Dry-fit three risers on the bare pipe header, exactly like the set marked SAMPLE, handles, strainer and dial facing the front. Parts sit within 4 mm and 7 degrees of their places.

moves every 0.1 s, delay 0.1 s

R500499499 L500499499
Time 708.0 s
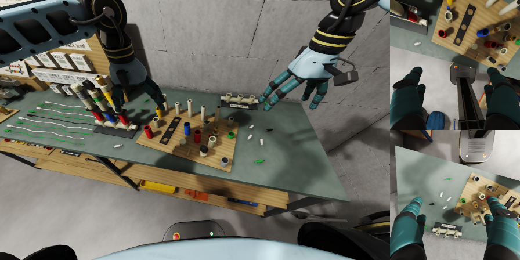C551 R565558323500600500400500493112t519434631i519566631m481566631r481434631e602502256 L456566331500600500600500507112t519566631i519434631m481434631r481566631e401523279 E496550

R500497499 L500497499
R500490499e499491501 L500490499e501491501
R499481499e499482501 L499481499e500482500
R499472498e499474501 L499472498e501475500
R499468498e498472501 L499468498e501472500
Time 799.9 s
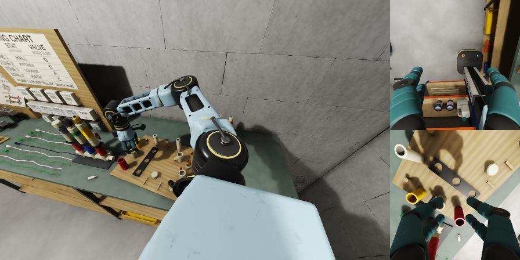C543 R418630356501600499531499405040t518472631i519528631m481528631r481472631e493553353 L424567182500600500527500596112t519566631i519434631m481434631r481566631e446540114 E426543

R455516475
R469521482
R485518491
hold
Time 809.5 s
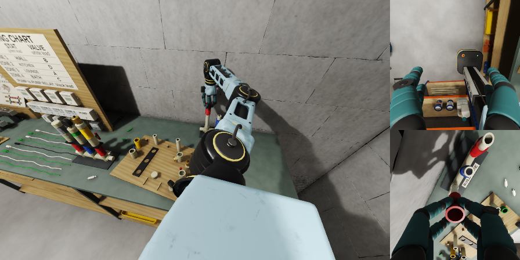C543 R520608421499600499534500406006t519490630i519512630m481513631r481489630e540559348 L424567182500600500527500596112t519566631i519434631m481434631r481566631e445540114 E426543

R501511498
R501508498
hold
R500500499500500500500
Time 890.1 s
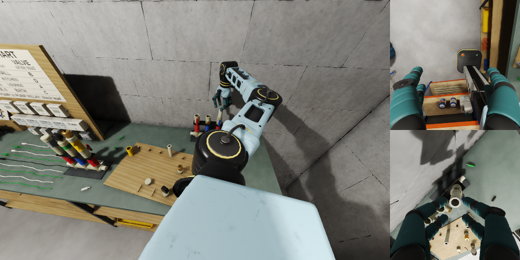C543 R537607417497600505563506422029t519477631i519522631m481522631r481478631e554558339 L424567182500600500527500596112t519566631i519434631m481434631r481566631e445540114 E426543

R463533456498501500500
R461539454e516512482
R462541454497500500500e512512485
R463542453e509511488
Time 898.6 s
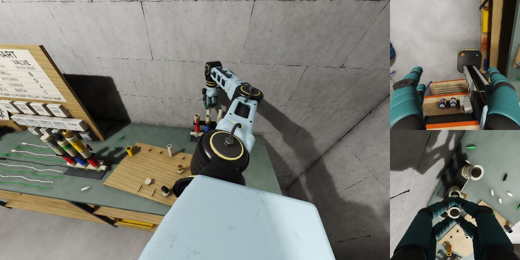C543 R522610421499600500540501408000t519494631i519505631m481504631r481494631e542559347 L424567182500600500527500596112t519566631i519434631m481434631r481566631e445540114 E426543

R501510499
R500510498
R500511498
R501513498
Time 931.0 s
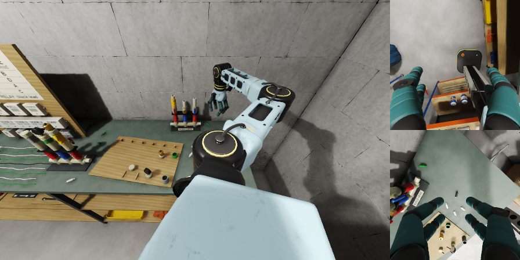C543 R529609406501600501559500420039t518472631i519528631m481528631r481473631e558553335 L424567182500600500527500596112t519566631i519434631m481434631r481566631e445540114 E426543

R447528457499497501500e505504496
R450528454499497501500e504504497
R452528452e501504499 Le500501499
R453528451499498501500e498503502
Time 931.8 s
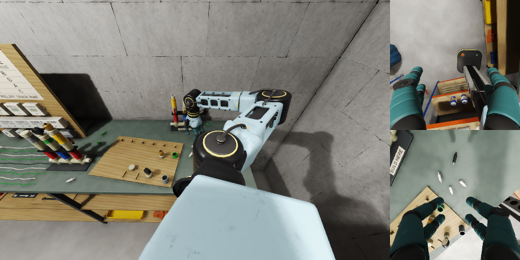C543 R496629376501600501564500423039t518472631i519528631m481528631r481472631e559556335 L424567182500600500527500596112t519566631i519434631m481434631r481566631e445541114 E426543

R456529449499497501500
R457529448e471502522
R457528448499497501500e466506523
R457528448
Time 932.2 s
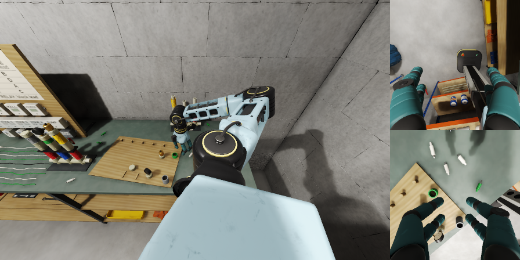C543 R481639359501600500566500425039t518472631i519528631m481528631r481472631e551556342 L424568182500600500527500596112t519566631i519434631m481434631r481566631e445541114 E426543

R457528449500497501500
R458529449
R460530451499498501500
R468532460499498501500
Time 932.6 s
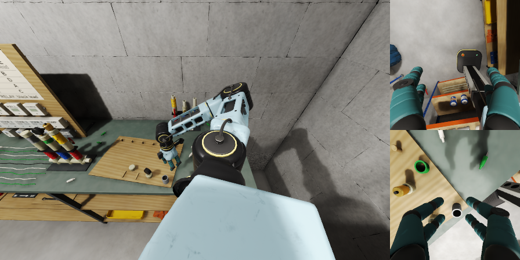C543 R466649343500600501568500427039t518472631i519528631m481528631r481472631e536558350 L424568182500600500527500596112t519566631i519434631m481434631r481566631e445541114 E426543

R479532472
R489523485
hold
hold
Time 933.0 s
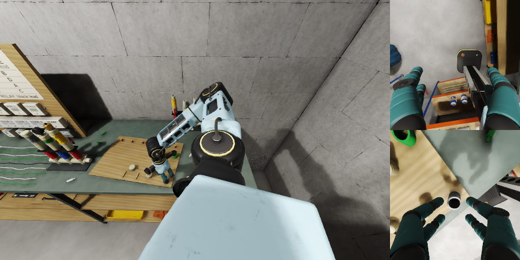C543 R459658334500600500570500428039t518472631i519528631m481528631r481472631e520560355 L424568182500600500527500596112t519566631i519434631m481434631r481566631e446541114 E426543

hold
hold
hold
hold
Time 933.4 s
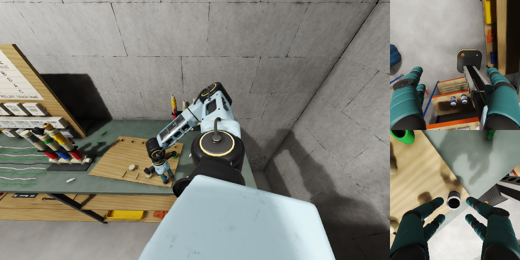C543 R459659333500600500570500428039t518472631i519528631m481528631r481472631e518560355 L424568182500600500527500596112t519566631i519434631m481434631r481566631e446541114 E426543

hold
hold
R501500501
hold
hold
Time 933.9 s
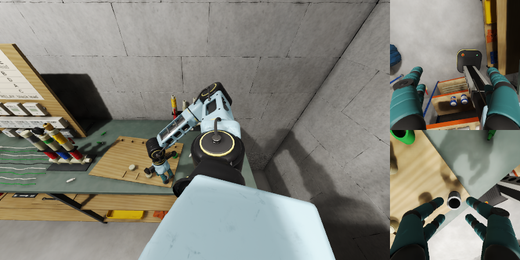C543 R459659334500600500570500428039t518472631i519528631m481528631r481472631e518560355 L424568182500600500527500596112t519566631i519434631m481434631r481566631e446541114 E426543

hold
hold
R501509500t500506500i500495500m500494500r500506500
R500518501
R500524500500500499500i500495500r500505500
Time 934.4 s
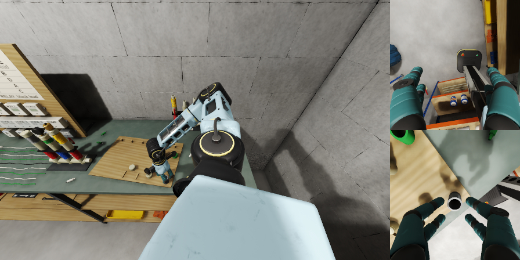C543 R459660334500600500569500428035t518475631i519526631m481526631r481475631e518560355 L424568182500600500527500596112t519566631i519434631m481434631r481566631e446541114 E426543

R500524500t500504499i500494499m500494499r500506499
R501517499t500500499i500498500m500499500r500501500
Rt500499500
Ri500501500
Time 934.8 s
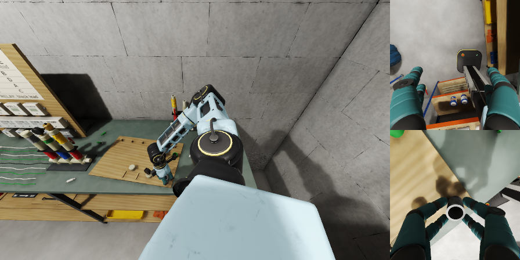C543 R459668334501600500570499428026t518479631i519521631m481521631r481479631e513562355 L424568182500600500527500596112t519566631i519434631m481434631r481566631e446541114 E426543

Rt500504500i500495500m500495500r500505500
Rt500505500i500495500
Rt500505500m500494500r500505500
Rt500505500i500495500m500494500r500505500
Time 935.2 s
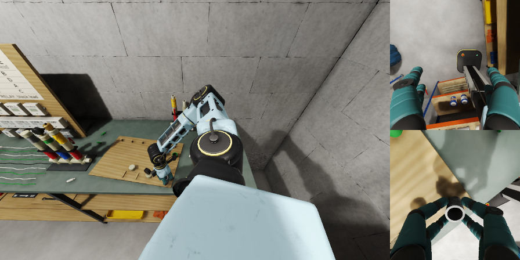C543 R459668334501600500570499428020t518482631i519518631m481517631r481483631e512562355 L424568182500600500527500596112t519566631i519434631m481434631r481566631e446541114 E426543

Rt500505500i500495500m500495500r500505500
Rt500505500i500495500m500494500r500505500
Rt500501499i500498499m500497499r500503499
Rt500505498i500492497m500491496r500509496
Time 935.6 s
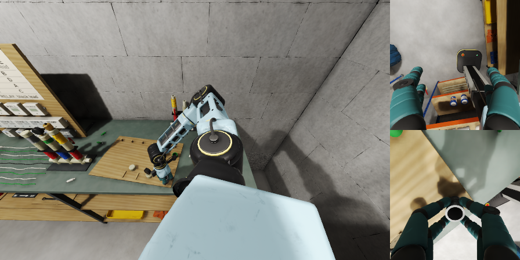C543 R459668334501600500570499428013t518486631i519515631m481514632r481486632e512562355 L424568182500600500527500596112t519566631i519434631m481434631r481566631e446541114 E426543

Rt500509496i500486494m500485493r500515493
Rt500510496i500484493m500484492r500516493
R501498500m500487494r500512495
R501490500m500491496r500507497
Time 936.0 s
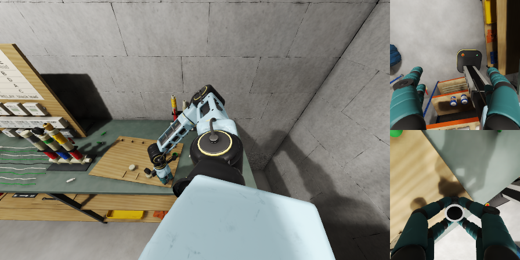C543 R459668334501600500570499428011t519486631i519514631m481507629r481493629e512562355 L424568182500600500527500596112t519566631i519434631m481434631r481566631e446541114 E426543

R501479500m500494498
R501470500
R501465499
R501460499
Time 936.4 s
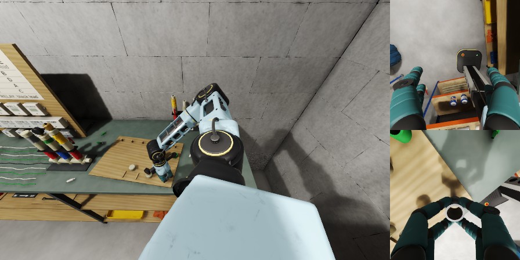C543 R459661334500600500570500428011t519486630i519514631m481507629r481493629e516561355 L424568182500600500527500596112t519566631i519434631m481434631r481566631e446541114 E426543

R500457499
R501459499
R501466500
R501478500
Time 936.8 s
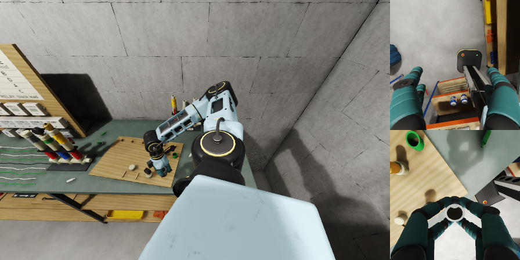C543 R459647334500600500569500428011t519486630i519514631m481507629r481493629e524558354 L424568182500600500527500596112t519566631i519434631m481434631r481566631e446541114 E426543

hold
R500496499500500500500
Rt499510496i501484493m501495498r501505498
hold
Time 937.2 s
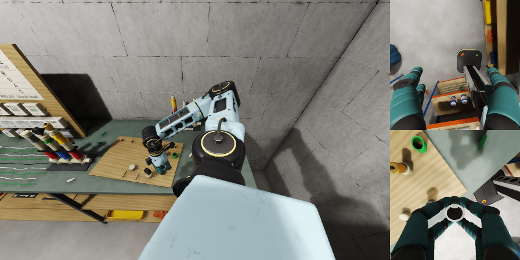C543 R459643334500600500570500428011t519486630i519514631m481507629r481493629e526558353 L424568182500600500527500596112t519566631i519434631m481434631r481566631e446541114 E426543

R501500500
B501496503
Ri501484492m501495498r501506498 B505486513
B511471526
B516459538
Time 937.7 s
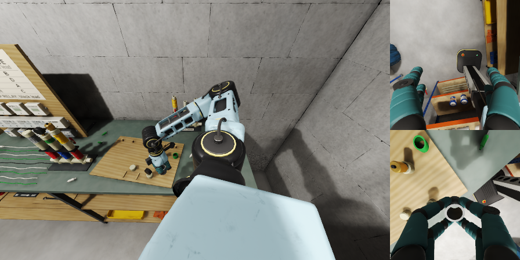C543 R459643335500600500570500428011t519487630i519514631m481507629r481492629e526558355 L424568182500600500527500596112t519566631i519434631m481434631r481566631e445541116 E426543

B519452544
B520451544
B518456539
Ri501483492m501495498r501506497 B513467531
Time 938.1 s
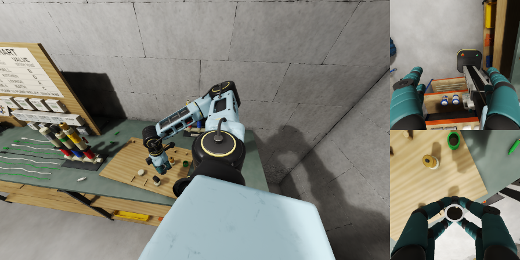C543 R459644334500600500569499428011t519487630i519514630m481507629r481492630e526558352 L424567182500600500527500596112t519566631i519434631m481434631r481566631e445540114 E426543

Ri501483492m501495498r501506497 B507481518
Ri501483492m501495498r501506497
Ri501483492m501495498r501505497
Ri501483492m501495498r501505498
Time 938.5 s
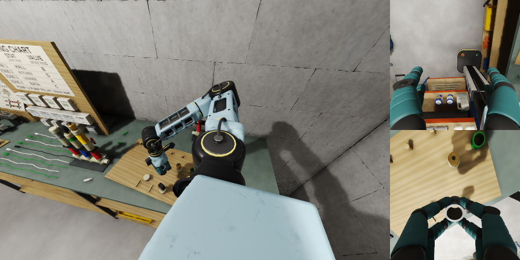C543 R459644333501600500570499428011t519487630i519513630m481507629r481492629e527558352 L424567181500600500527500596112t519566631i519434631m481434631r481566631e447541112 E426543

Rt498510495i501483492m501496498r501505498
Ri501483492m502496498r502505498
Ri502483492m502496498r502506498
Ri502483492m502495498r502505498
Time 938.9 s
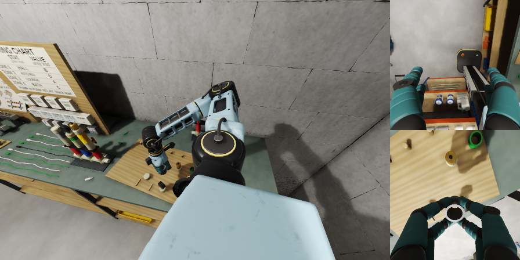C543 R459643335500600500570500428011t519486630i519513630m481507629r481492629e526558354 L424568182500600500527500596112t519566631i519434631m481434631r481566631e445541115 E426543

Ri502483492m502495498r502505498
Ri502483492m502495498r502505498
Ri502483492m502495498r502505498
Ri502483492m502495498r502505498
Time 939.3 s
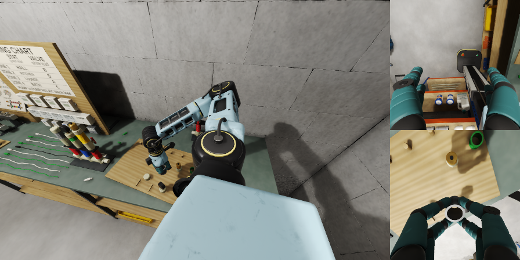C543 R459643334500600500570500428011t519486630i519513630m481508629r481492629e526558353 L424568182500600500527500596112t519566631i519434631m481434631r481566631e446541114 E426543

Ri502483492m502495498r502505498
R502499502i502483492m502495498r502505498
R510494509500501500500i502483492m502495498r502505498
R519487519500503500500i502483492m502495498r502504498
